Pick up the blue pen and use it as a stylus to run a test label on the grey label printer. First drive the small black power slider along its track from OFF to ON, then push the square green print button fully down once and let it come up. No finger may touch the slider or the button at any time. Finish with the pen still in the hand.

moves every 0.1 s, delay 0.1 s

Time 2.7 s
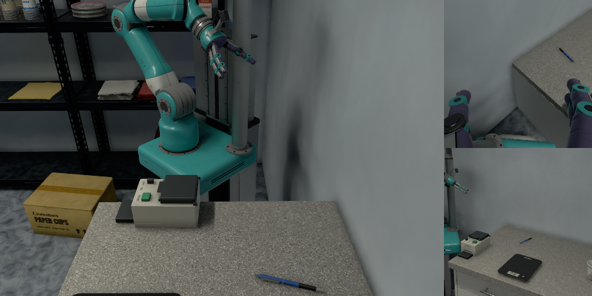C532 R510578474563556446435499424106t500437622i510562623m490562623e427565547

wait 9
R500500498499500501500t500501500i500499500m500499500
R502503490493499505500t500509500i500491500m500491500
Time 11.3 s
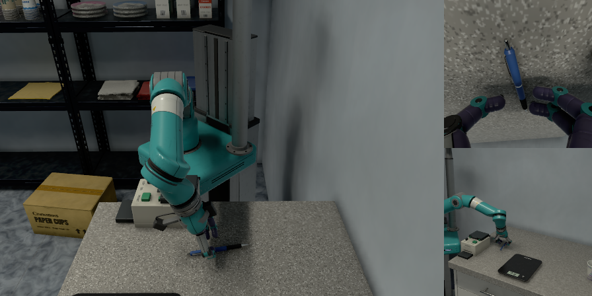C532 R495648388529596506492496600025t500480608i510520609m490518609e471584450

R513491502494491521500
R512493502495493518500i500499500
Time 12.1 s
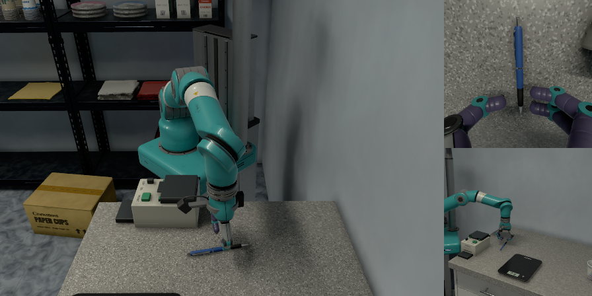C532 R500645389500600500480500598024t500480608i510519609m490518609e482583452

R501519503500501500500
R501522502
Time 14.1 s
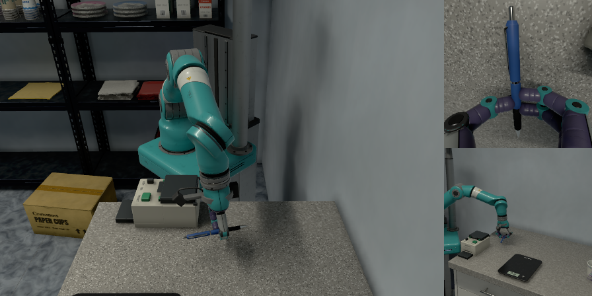C532 R499639389511599488482514597003t500490607i510507608m490507608e478574458

R486451508483499485500
R485454511481500485500
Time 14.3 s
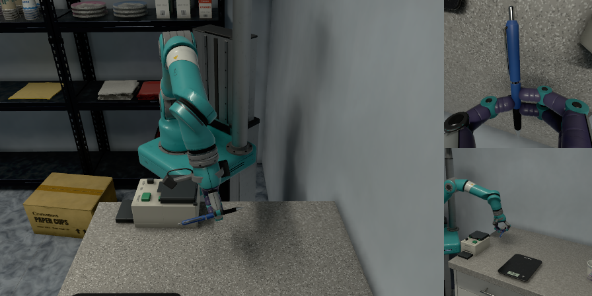C532 R496625391524593473484531594003t500490607i510507608m490507608e472561470

R483458514478502487500
R480464516477504491500
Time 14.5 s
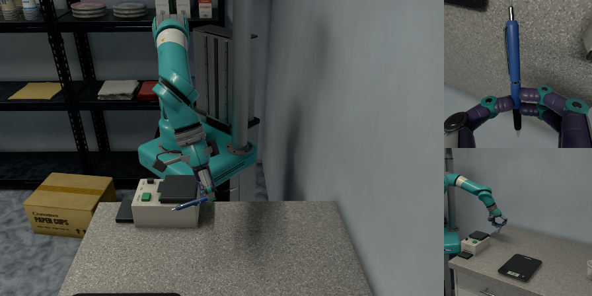C532 R492616393533585458489547588003t500490607i510507608m490507608e468554481

R478470519477505495500
R477475520476507499500
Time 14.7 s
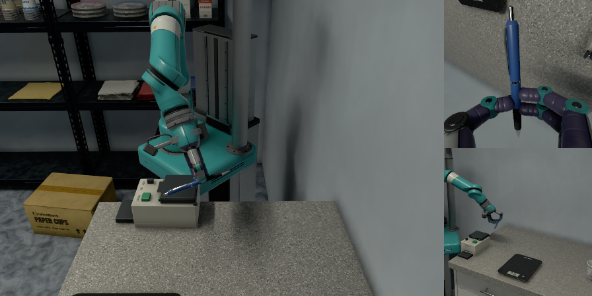C532 R488609397534575443494562579003t500490607i510507608m490507608e465550492

R475480523477509504500
R473484525479511509500
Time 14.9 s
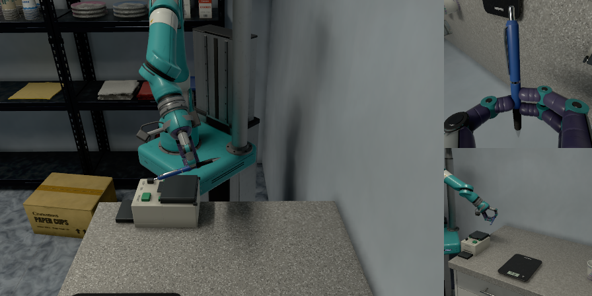C532 R483605401529565429498574567003t500490607i510507608m490507608e465547504

R471490527482512514500
R471495527484513516500
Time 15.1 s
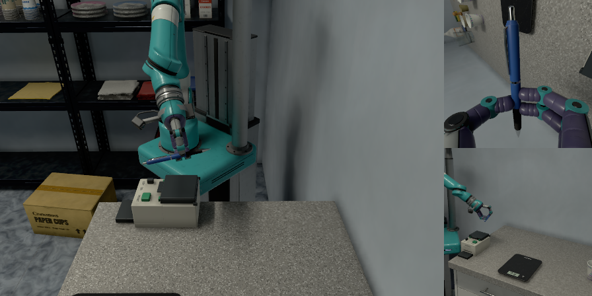C532 R476602407516556419496582557003t500490607i510507608m490507608e464546514

R476500522490511515500
R480504517496509514500e497501517
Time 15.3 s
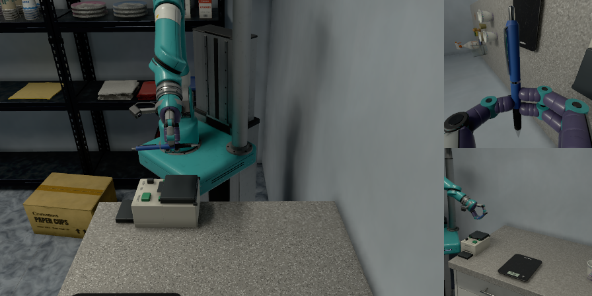C532 R471601412504550413492586550003t500490607i510507608m490507608e464545520

R483505514499508513500
R482507516500508513500
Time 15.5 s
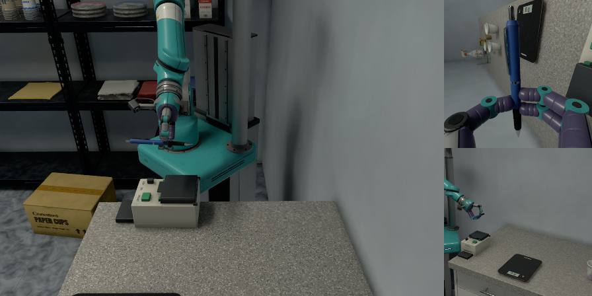C532 R467602414495549413487586549003t500490607i510507608m490507608e463547523

R479507519502510516500
R476513521506513521500
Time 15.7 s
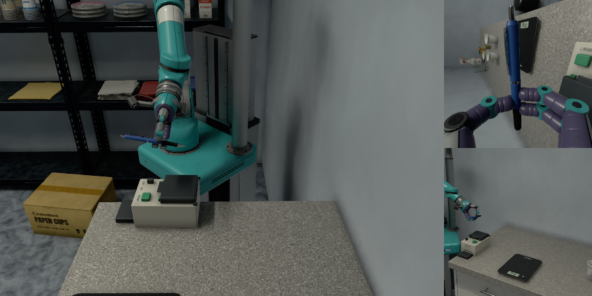C532 R463603419484548414481584551003t500490607i510507608m490507608e462547526

R475517522512514523500
R477518521516514522500
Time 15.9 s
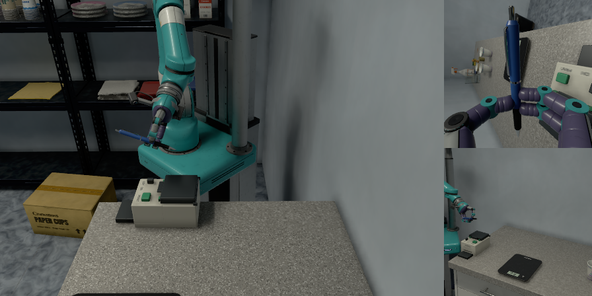C532 R459606422471550418475579556003t500490607i510507608m490507608e462547526

R480519517519514519500
R483519513521513517500
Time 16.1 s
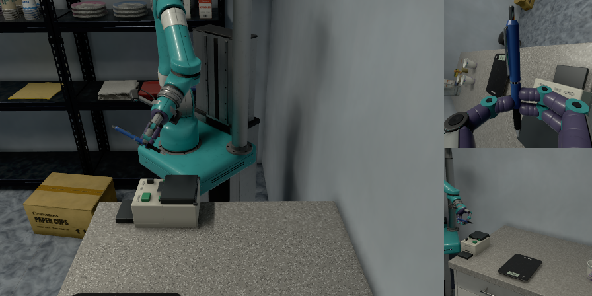C532 R452611428452555431470564571003t500490607i510507608m490507609e462547521

R485519510522513514500
R487518509522514512500
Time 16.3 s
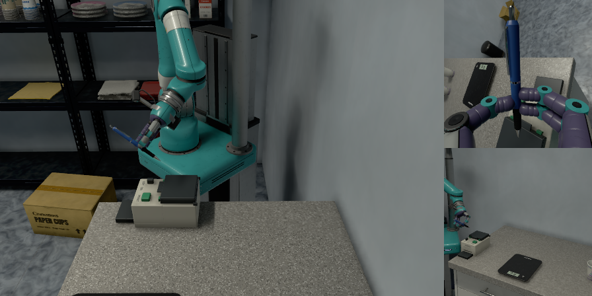C532 R449615431441559445472549583003t500490607i510507608m490507609e464546515

R491515507519512509500i500488493m500487491
R494512504515509506500
